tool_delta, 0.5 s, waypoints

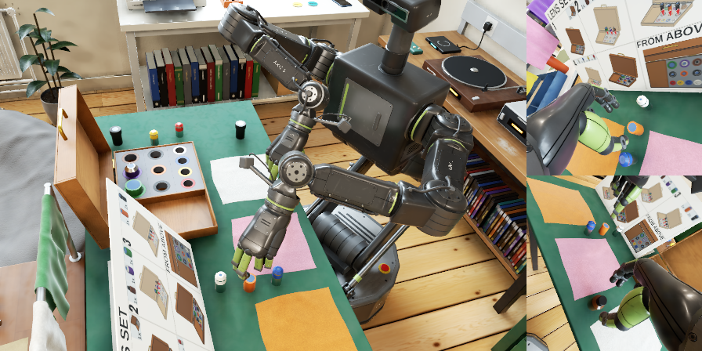R 117 752 771, 2 100 0, -61 1 -79, 55, tips 15 12 124, 24 82 126, 7 82 126, -10 40 66, -21 39 59. L 34 746 519, -1 100 0, 54 0 84, 50, tips 15 -14 124, 24 -79 126, 6 -79 125, -10 -40 66, -21 -39 59. Base. Camera 1635, 5 69 72, 100 -8 0

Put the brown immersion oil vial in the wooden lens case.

R494503564500500500501t500500500i500500500l500499499 L500500501500500500499t500500500i500501500m500501500r500500500l501500501
